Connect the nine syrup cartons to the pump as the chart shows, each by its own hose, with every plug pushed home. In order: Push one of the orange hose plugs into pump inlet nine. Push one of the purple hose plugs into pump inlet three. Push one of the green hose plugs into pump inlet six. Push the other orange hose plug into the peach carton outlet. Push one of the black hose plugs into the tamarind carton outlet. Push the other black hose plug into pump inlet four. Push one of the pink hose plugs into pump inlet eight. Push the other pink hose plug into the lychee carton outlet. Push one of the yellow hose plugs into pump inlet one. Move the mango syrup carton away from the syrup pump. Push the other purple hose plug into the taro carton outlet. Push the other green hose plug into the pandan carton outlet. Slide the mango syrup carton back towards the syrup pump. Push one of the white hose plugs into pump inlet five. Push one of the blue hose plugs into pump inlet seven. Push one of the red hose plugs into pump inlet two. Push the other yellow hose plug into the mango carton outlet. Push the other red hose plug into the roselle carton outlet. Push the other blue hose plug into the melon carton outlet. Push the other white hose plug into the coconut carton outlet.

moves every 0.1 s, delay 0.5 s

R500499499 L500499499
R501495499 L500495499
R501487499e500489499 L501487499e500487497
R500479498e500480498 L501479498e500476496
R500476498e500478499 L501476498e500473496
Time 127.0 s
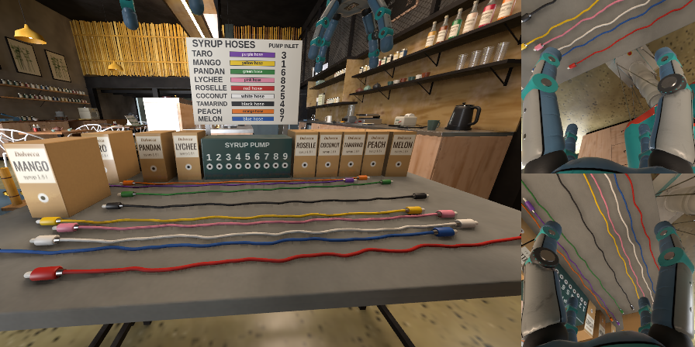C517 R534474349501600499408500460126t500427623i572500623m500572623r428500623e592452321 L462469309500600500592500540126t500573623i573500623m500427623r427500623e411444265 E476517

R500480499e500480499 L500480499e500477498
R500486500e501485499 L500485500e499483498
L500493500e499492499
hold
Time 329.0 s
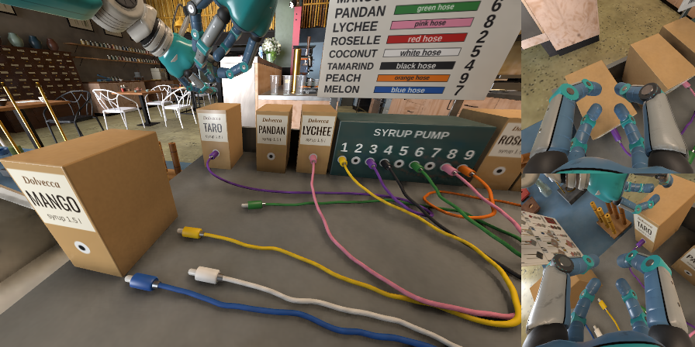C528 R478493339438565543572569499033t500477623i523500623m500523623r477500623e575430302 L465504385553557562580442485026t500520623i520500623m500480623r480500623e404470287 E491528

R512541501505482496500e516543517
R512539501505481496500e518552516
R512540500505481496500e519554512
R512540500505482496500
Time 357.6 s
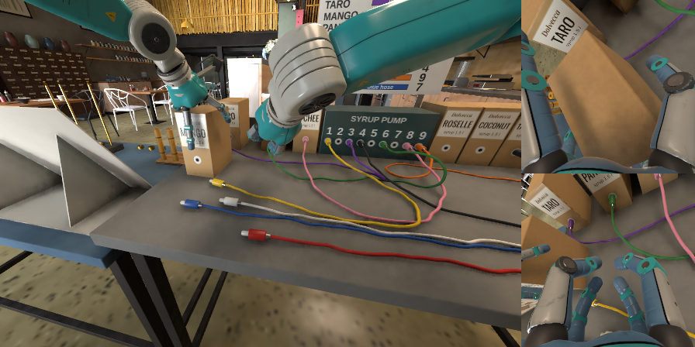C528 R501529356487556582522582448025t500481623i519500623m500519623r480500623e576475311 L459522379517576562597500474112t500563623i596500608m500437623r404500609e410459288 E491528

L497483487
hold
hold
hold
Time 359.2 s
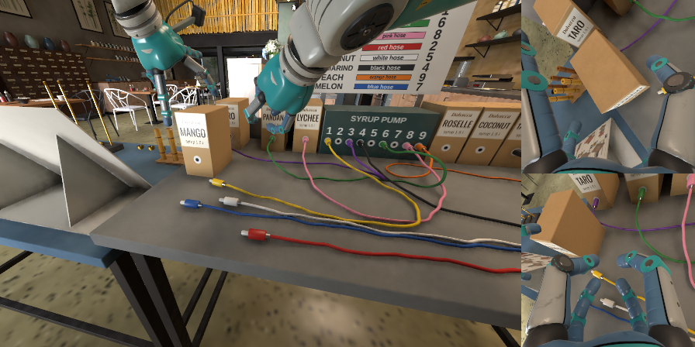C528 R498514345465562571550576459033t500477623i523500623m500523623r477500623e585459309 L456507366517577562596500474112t500563623i596500609m500437623r404500609e400444281 E491528

R492504480501484495500
R493513487502484495500
R496521494502483495500e500506502
R498525500503483495500e501507502
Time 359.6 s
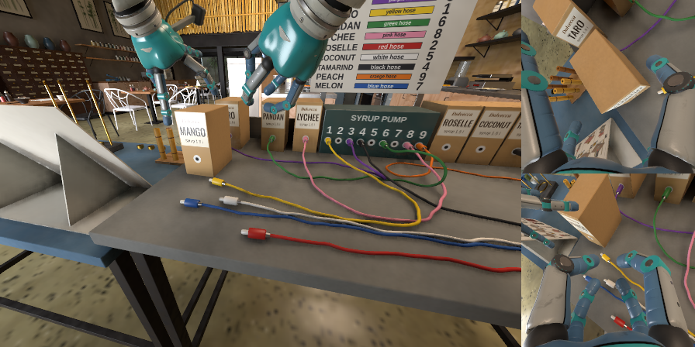C528 R495505336454566559566570473033t500477623i523500623m500523623r477500623e589449306 L456506366517577562596500474112t500563623i596500609m500437623r404500609e400443281 E491528

R500527501504483495500
R500528501504483495500
R499528501503483495500
R499528501503483495500e494505503
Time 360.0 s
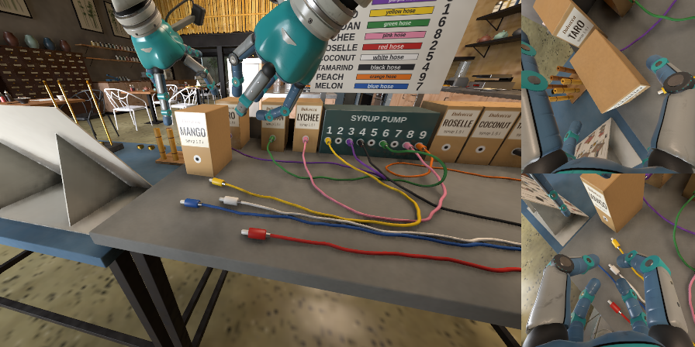C528 R492512330446569548576564492033t500477623i523500623m500523623r477500623e589450306 L456507366517577562596500474112t500563623i596500609m500437623r404500609e400444281 E491528

R500528501504484495500e489505504
R500528502504484495500e488501504
R499528502504483495500
R499527501503484495500
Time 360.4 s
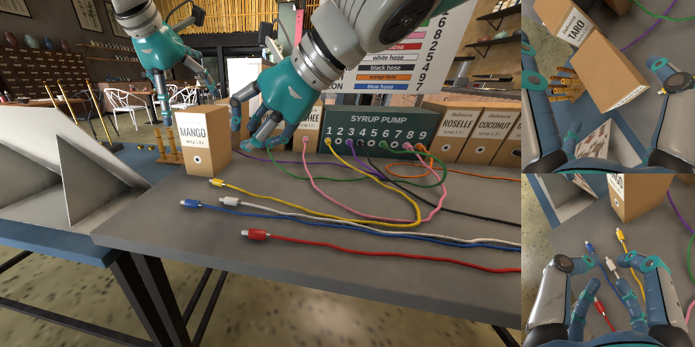C528 R491524330441571537580558516033t500477623i523500623m500523623r477500623e588455307 L456506366517577562596500474112t500563623i596500609m500437623r404500609e400444281 E491528

R499522501503486496500
R500517500502489497500
R501509500501494498500
hold
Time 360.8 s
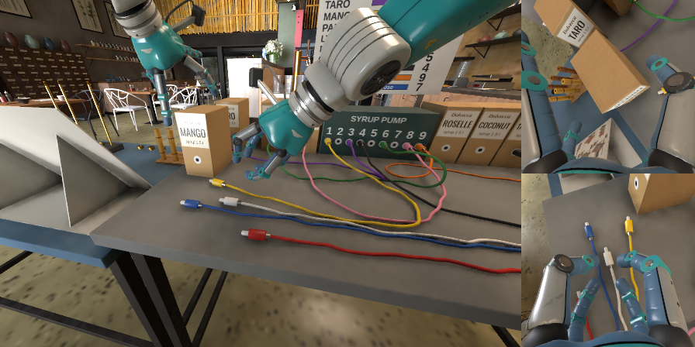C528 R491538331438574526577551539033t500477623i523500623m500523623r477500623e582456309 L456506366517577562596500474112t500563623i596500609m500437623r404500609e400444281 E491528

hold
hold
R491503502500499500500
R482508505500498500500
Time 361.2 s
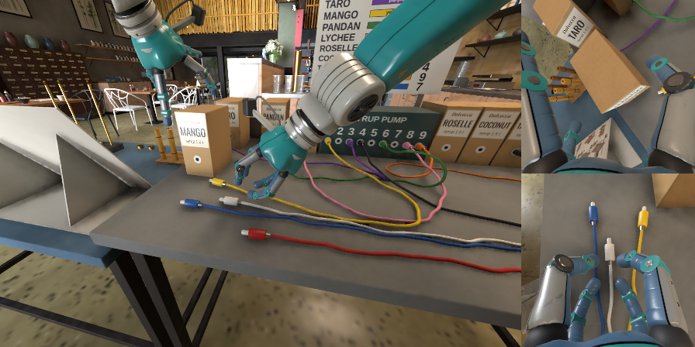C528 R491545331438576518572546553033t500477623i523500623m500523623r477500623e576455310 L456506366517577562596500474112t500563623i596500609m500437623r404500609e400444281 E491528

R479511507501498500500
R482511506501498500500
R489511503
R495509501
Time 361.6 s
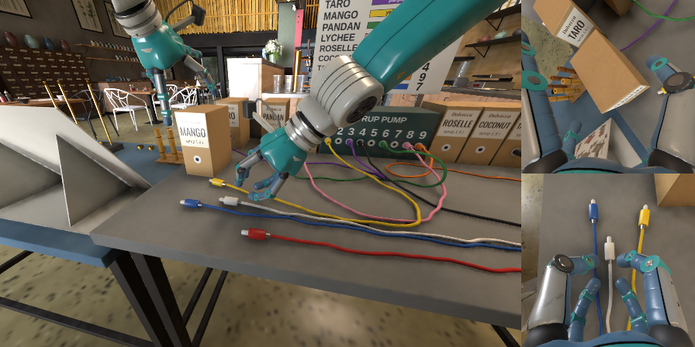C528 R490546332438577517572546553033t500477623i523500623m500523623r477500623e575455310 L456506366517577562596500474112t500563623i596500609m500437623r404500609e400444281 E491528

R499509500
R500509500
R500505499
R500501499500500500500
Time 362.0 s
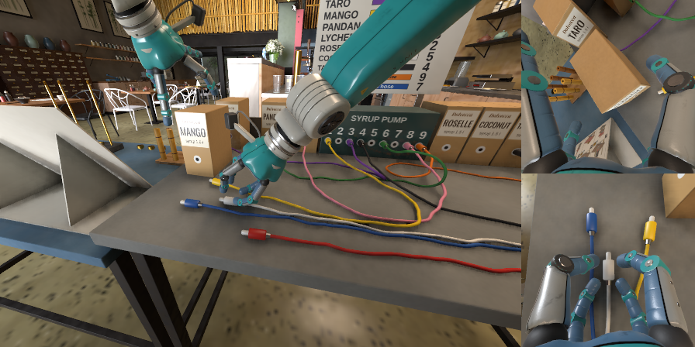C528 R482551335438577516570545556033t500477623i523500623m500523623r477500623e565458312 L456506366517577562597500474112t500563623i596500609m500437623r404500609e400444281 E491528

hold
hold
Rt500504500i496500500m500496500r503500501
Rt500505500m500495500r504500500
